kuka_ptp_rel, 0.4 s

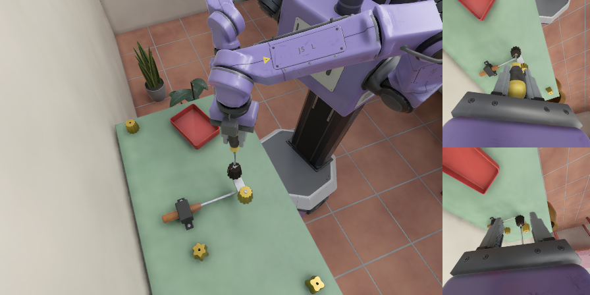R joints 140 42 60 127 -47 -60 31, 408 -44 206, 22 36 -91, -85 52 0, 56. L joints 155 6 32 89 7 -88 98, 494 93 263, -1 1 -100, -63 78 2, 28. Torso joints 676. Base. Camera 713 376 823, -27 -43 -86, -81 58 -3

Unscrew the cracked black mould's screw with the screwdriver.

R: PTP_REL {A1 0.02, A2 0.07, A3 0.00, A4 0.00, A5 0.05, A6 -0.05, A7 -0.05}
L: PTP_REL {A1 3.93, A2 -8.67, A3 -9.03, A4 -0.38, A5 12.48, A6 1.87, A7 33.81}
L: GRIP(0.0)
